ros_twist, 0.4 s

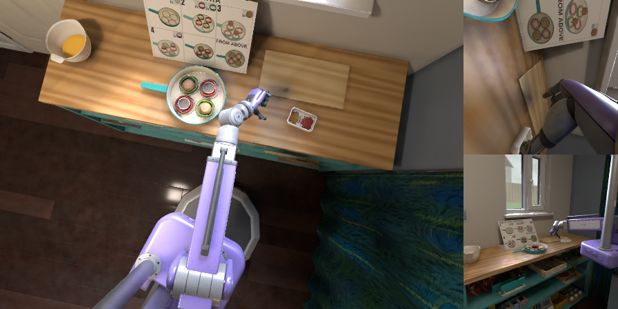R 679 81 92, 24 -64 -73, 94 35 0, 61, tips 15 -7 122, 15 101 119, 6 36 86, -9 32 78, -18 32 70. Base. Camera 364 61 1105, 7 4 -100, 47 -88 0

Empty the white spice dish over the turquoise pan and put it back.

twist: {linear: {x: 0.054, y: -0.225, z: -0.001}, angular: {x: -0.02, y: -0.01, z: -0.35}}
gripper: {position: 0.061}
thumb: {thumb_x: 0.000, thumb_y: 0.000, thumb_z: 0.000}
index: {index_x: 0.000, index_y: 0.000, index_z: 0.000}
middle: {middle_x: 0.000, middle_y: 0.000, middle_z: 0.000}
ring: {ring_x: 0.000, ring_y: 0.000, ring_z: 0.000}
little: {little_x: 0.000, little_y: 0.000, little_z: 0.000}
cmd_vel: {linear: {x: 0.000, y: 0.000}, angular: {z: 0.000}}
